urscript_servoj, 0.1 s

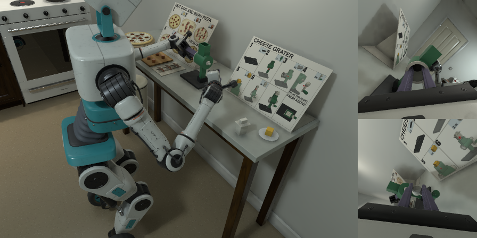R joints 26 22 -22 109 -116 47 48, 569 -11 123, 58 80 -17, 15 -31 -94, 30. L joints 36 35 -16 75 125 -75 155, 563 150 136, 20 -98 0, -63 -13 77, 27. Torso joints 308. Base. Camera -81 -984 737, 34 72 -61, 92 -39 5
servoj([0.4557, 0.3793, -0.3880, 1.9077, -2.0317, 0.8284, 0.8298]) # right
rq_move(194) # right
servoj([0.6342, 0.6072, -0.2854, 1.3068, 2.1774, -1.3070, 2.7083]) # left
rq_move(201) # left
set_torso([0.308])
set_base([0.000, 0.000, 0.0000])

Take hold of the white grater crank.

servoj([0.4252, 0.2780, -0.3889, 1.8755, -2.0776, 0.7593, 0.9024]) # right
rq_move(210) # right
servoj([0.6324, 0.6065, -0.2855, 1.3097, 2.1762, -1.3036, 2.7082]) # left
rq_move(189) # left
set_base([0.000, 0.000, -0.0002])
